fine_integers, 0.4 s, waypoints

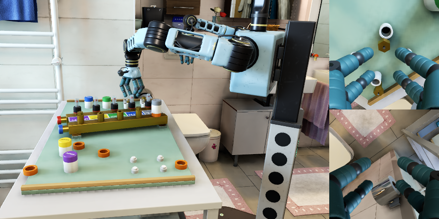R 473 -310 188, 0 0 -100, -1 100 0, 34, tips 18 -25 131, 19 25 131, -19 25 131, -19 -24 131. L 572 107 71, 0 0 -100, 100 -9 0, 27, tips 19 22 131, 19 -22 131, -19 -21 131, -19 21 131. Base. Camera -156 1220 432, 42 -85 -31, -89 -46 4
47323,-30977,18766,-150,31386,34,3376,1826,-2473,13075,1857,2524,13118,-1857,2460,13090,-1857,-2448,13089,57158,10740,7119,-23197,-21150,9,2701,1878,2167,13076,1857,-2154,13087,-1857,-2101,13085,-1857,2134,13094,0,0,0

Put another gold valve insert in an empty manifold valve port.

47330,-30995,18742,-148,31384,22,3343,1839,-2498,13070,1857,2488,13111,-1857,2447,13098,-1857,-2428,13098,57286,10714,4635,-22665,-21692,-111,2722,1878,2176,13073,1857,-2170,13081,-1857,-2163,13083,-1857,2073,13092,0,7,-2
